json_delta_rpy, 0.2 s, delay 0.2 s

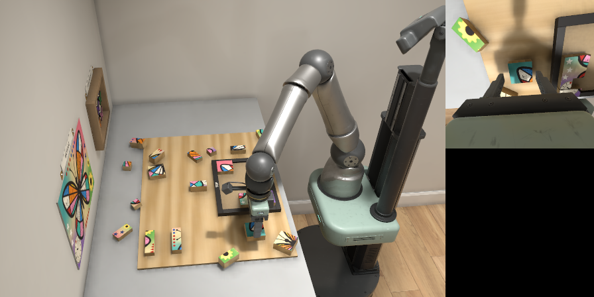R 406 279 57, 1 0 -100, -1 -100 0, 68. Base. Camera 597 1153 1066, -8 -77 -63, -100 10 1

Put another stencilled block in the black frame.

{"arm": {"position": {"x": -0.6, "y": -0.8, "z": -11.2}}}
